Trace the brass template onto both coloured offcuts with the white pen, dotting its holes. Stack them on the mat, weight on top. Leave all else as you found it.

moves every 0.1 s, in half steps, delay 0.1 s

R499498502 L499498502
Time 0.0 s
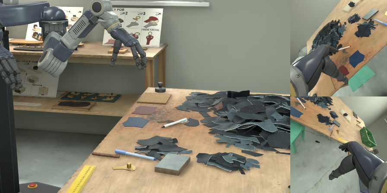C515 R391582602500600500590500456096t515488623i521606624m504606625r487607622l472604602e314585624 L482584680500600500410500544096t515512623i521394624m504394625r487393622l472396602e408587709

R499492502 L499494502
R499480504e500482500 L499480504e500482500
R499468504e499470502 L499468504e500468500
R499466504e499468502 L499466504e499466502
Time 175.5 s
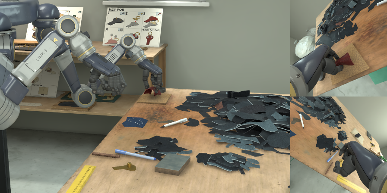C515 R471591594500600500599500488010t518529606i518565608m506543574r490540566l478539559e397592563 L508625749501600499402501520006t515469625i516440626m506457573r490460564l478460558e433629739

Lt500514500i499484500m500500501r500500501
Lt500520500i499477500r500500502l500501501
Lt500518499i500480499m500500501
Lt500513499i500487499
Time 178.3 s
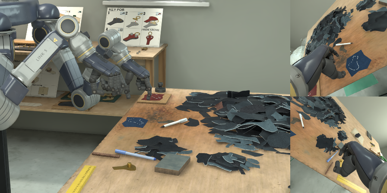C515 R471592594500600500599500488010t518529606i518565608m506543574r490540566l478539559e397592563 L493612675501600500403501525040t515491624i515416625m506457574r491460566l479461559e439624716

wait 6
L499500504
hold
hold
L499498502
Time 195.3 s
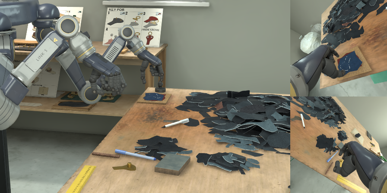C515 R471592594500600500599500488010t518529606i518565608m506543574r490540566l478539559e397592563 L508613752500600500400500509034t515487624i515419626m506457575r490459566l478461559e441624740

L520486606500482500500t500497500
L521490604500482500500t501494499i501507499m500500499
L518492592501484498500t501499500i500501500m500499500
L516492581501486498500
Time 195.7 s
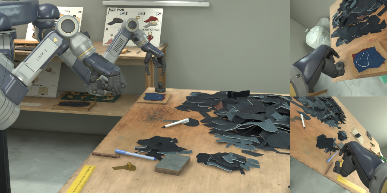C515 R471591594500600500599500488010t518529606i518565608m506543574r490540566l478539559e397592563 L512609776499600499400499495025t515481624i516426625m506457574r490459566l478461559e448616751

L514494568501488498500
L510494554501490498500
L506496540502494501500
L505496529502496501500
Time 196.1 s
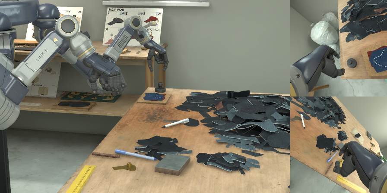C515 R471591594500600500599500488010t518529606i518565608m506543574r490540566l478539559e397592563 L515608788500600499401500487028t515483624i515424626m506456574r490459566l478461559e450613755

L501498515
L499498504
L498498499
hold
Li500499500
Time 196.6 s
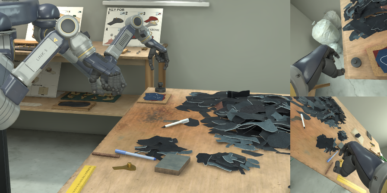C515 R471591594500600500599500488010t518529606i518565608m506543574r490540566l478539559e397592563 L516608793500600500401500485028t515483624i515424626m506456574r490459566l478461559e451612757

Lt500503501i500495501m500501504
Lt499512501i501485501m499495522
Lt500521500i504478500m498472543
Lt500524499i506480499m499448545
Lt500519497i506484497m500448528
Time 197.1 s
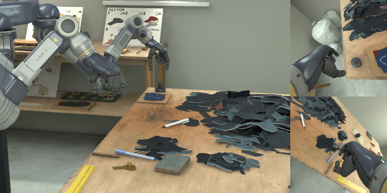C515 R471591594500600500599500488010t518529606i518565608m506543574r490540566l478539559e397592563 L516608793500600500401500485057t515497625i517406627m504444608r490459566l478461559e451612756

Lt500511498i505491498m503465510
Lm502481500
hold
Lm500495499
